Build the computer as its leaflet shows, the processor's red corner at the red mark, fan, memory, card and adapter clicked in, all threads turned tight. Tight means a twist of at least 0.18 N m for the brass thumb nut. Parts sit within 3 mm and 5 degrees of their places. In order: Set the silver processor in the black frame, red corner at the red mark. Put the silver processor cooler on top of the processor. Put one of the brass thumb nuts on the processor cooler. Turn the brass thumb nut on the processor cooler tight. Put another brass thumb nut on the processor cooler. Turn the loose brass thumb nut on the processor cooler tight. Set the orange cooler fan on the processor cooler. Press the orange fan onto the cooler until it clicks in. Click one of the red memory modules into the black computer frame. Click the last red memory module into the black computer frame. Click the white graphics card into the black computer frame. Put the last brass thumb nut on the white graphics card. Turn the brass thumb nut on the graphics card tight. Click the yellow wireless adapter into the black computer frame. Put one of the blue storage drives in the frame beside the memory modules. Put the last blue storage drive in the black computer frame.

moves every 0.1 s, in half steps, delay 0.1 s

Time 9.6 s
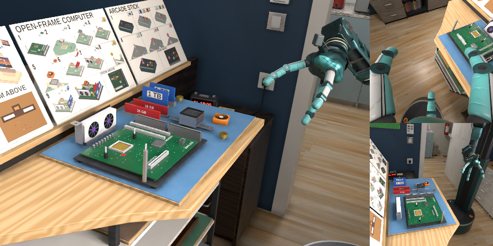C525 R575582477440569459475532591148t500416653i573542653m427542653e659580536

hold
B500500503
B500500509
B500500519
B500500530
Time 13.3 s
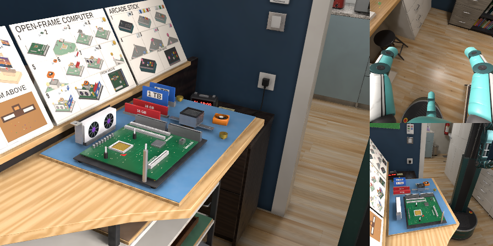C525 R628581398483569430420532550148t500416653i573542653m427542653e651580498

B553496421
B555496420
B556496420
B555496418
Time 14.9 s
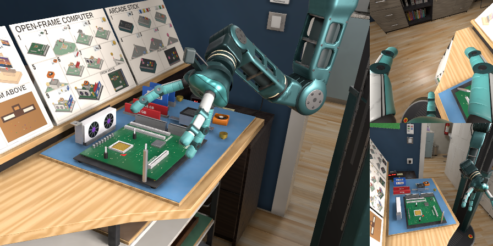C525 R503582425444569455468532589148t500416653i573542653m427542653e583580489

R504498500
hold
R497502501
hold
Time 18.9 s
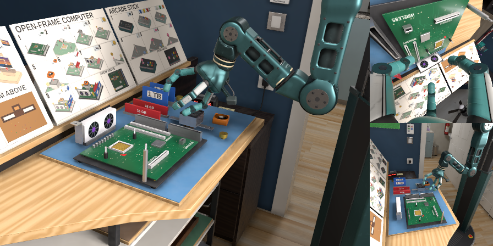C525 R506601513426566487443429459079t500452652i542524653m458524653e593581492

R516506554528480483500
R516506554526480482500
R517506553524480481500
R517506553523480479500
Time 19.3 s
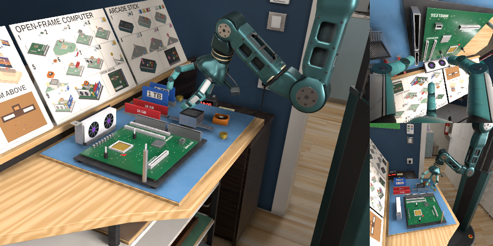C525 R509602525437577490444445438079t500452652i542524653m458524653e588581494

R515504552522480476500
R513504551522480473500
R512506548518482471500
R512508545516482470500
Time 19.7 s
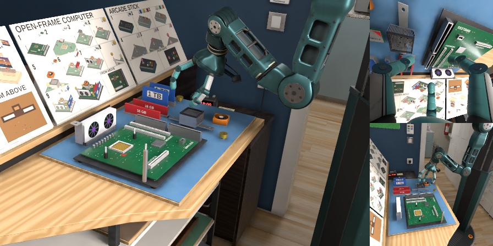C525 R513604537453588494447466422080t500452652i542524653m458524653e582580498

R511508542513482468500
R511510542511484467500
R508518539509488466500
R506526535508490465500
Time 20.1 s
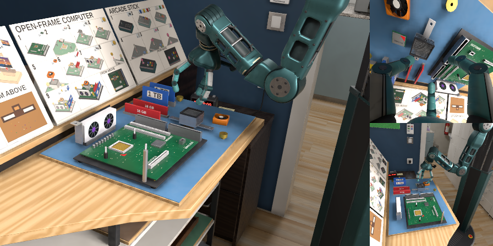C525 R516606546476597498451486414080t500452652i542524653m458524653e573578503

R504532525505492471500
R504536518504494477500
R501536510502496483500
R500530504501500489500
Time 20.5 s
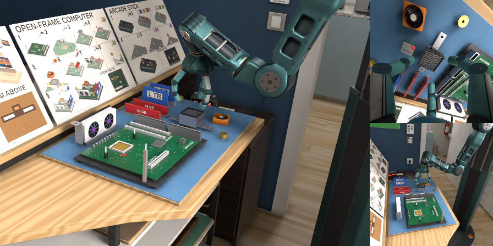C525 R518614551497600500455499411080t500452652i542524653m458524653e567576506

R500520500
R500510500501500498500
hold
hold
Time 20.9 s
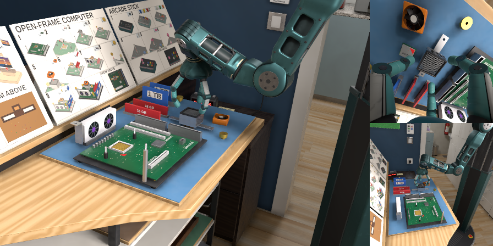C525 R518617551500600500455500411080t500452652i542524653m458524653e566576506

hold
R500510500
R500524500
R500532500
R500534500
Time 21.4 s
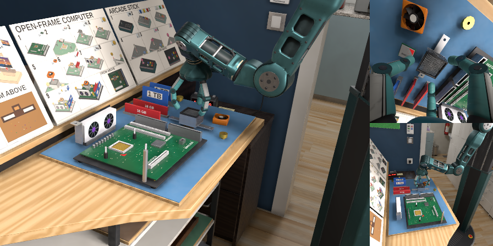C525 R518619551500600500455500411080t500452652i542524653m458524653e567576505

R500528500
R500520500
R500510500
hold
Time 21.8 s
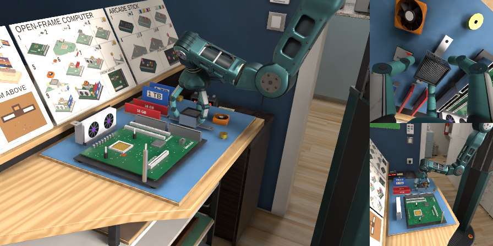C525 R518625551500600500455500411080t500452652i542524653m458524653e568577505

hold
Rt500503500i498499500m502499500
Rt500508500i493496500m507496500
Rt500512500i490494500m510494500
Rt500512500i490494500m510494500
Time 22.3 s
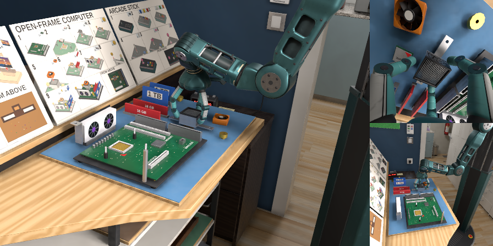C525 R518626552500600500455500411071t500456652i538522653m462522653e568577505

Rt500501500i498499500m502499500
Rt500502499i493496498m508495498
Rt500508497i485491495m516491495
Rt500514495i479488492m521488492
Rt500511496
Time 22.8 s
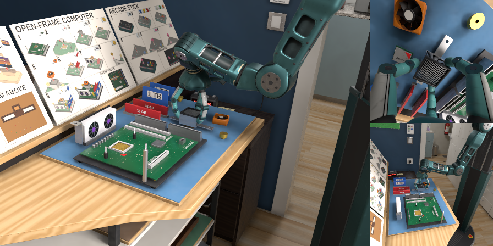C525 R518626551500600500455500411060t500465651i534520652m465520653e568577505

Rm521488493
Rt500509497
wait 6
R501494498
R502490496
R506490494
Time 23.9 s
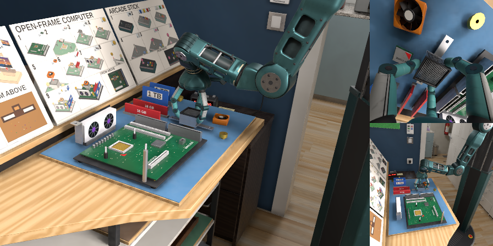C525 R518626551500600500455500411059t500466651i534520652m465520652e568577505

R509492491
R511496488
R510502490i480490493m521489493
R507506492i480490493m521489493
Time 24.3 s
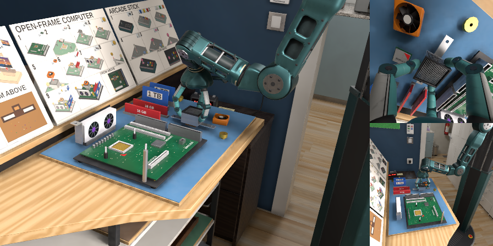C525 R519624550500600500455500411059t500466651i534520652m465520652e569577504

R502506496i479490493m521490493
Ri479490493m521490493
R502502501i479490493m521490493
Ri479490493m521490493
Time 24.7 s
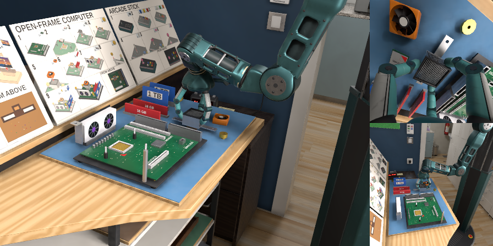C525 R520625549500600500455500411059t500466651i534520652m465520652e570578503

Ri479490493m521490493
Ri479490493m521490493
Ri479490493m521490493
Rt500507498i484492495m516492495
Rt500502500i494497499m506497499
Rt500499500i501500500m499500500
Rt500499500
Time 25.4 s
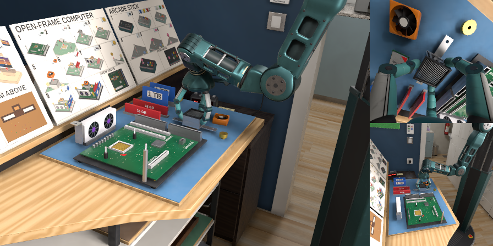C525 R520626549500600500455500411061t500465651i535520652m464521652e571578503

Rt500498500i501501500m499501500
Rt500497500i502501500m499501500
Rt500493500i505503500m495503500
Rt500492501m495503500
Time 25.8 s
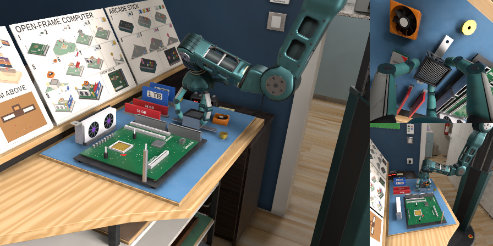C525 R520626549500600500455500411065t500462651i537521652m463522653e571578503

Ri503502500m497502500
Rt500496501i501500500m499500500
Rm501499500
R500498500
R500492500t500499500
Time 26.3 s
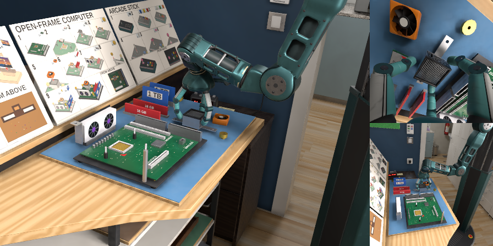C525 R520625549500600500455500411076t500455652i540523652m459523653e571578503

R500478500
R498470499
R498478499
R500492500
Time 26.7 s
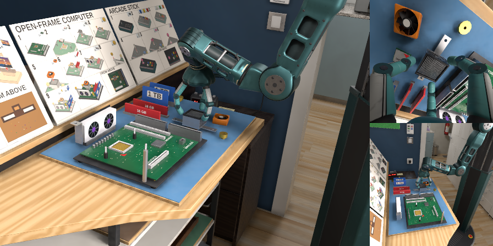C525 R520621549500600500455500411076t500454652i540523652m460523653e570578503

hold
hold
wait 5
R507494504502498501500
R518486510504496505500t500505499i494496499m506496499
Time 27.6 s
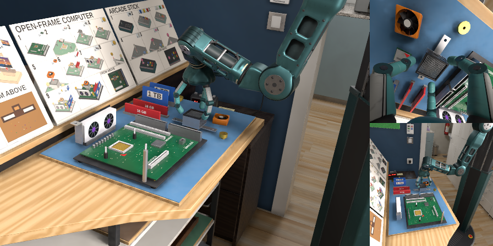C525 R521620549500600500455500411076t500454652i540523652m460523653e570578503

R535482519508492507500t500502500i498499500m502499500
R550486530510488508500t500503500i496498500m504498500
R565492540506484506500t500509499i489493498m511493498
R573500545502482501500t500502500i497498500m503498500
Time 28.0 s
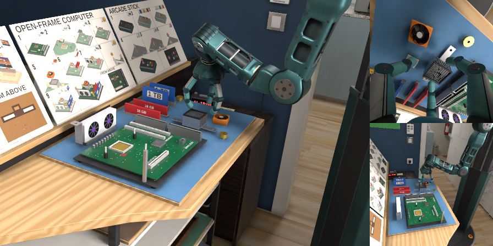C525 R530617555494600505463503407065t500459652i535520652m465520652e579580500

R566514541498482495500t500499500i502501500m498501500
R551526532494486490500t500496501
R531528519493490492500i504502501
R516524509496494495500
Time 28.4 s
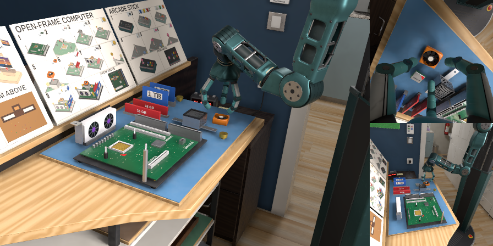C525 R542622562499600501473500404067t500458652i536521652m464521652e584580500

R507514504499498497500
R504508502
hold
hold
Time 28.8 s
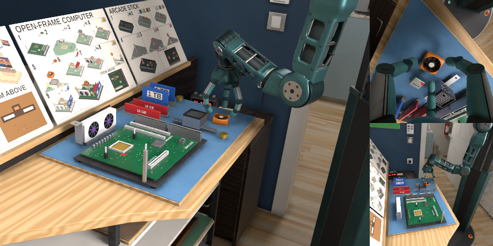C525 R543624563500600500474500403068t500458652i537521653m464521652e584580500

hold
R498510499498500499500
R499520497
R500526500
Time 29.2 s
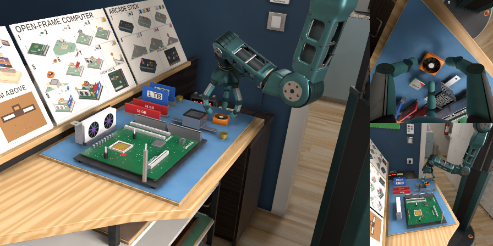C525 R543625562500600500474500403068t500458652i537521653m464521652e584580500

R500526500
R500522500
R500516500
hold
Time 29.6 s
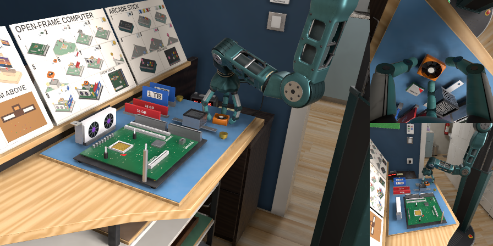C525 R543630562500600499474500403068t500458652i537521653m464521652e584580499

hold
hold
Rt500506500i495497500m504497501
Rt500511500i490494500m509495501
Rt500512500i489494500m510494500
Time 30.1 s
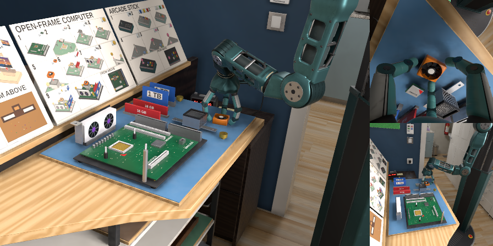C525 R543631562500600500474500403063t500461653i535520653m465520653e584580499

Rt500502499i498499499m502499499
Rt500502498i493496497m507496497
Rt500507497i487492495m513492495
Rt500511497i483490494m517490494
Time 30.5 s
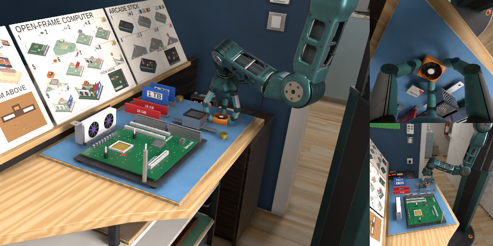C525 R543631562500600500474500403053t500467651i531518652m468518652e584580499

Rt500510497
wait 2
R503496499
R505492498
R511492497
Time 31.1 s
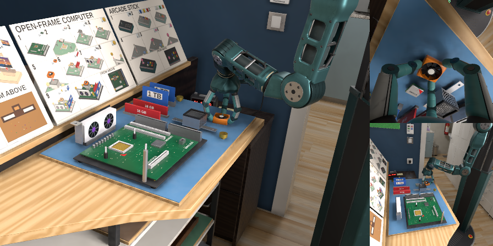C525 R543630562500600500474500403051t500469651i530518652m469518652e585580499

R516494495
R517498494
R516504495
R513508498
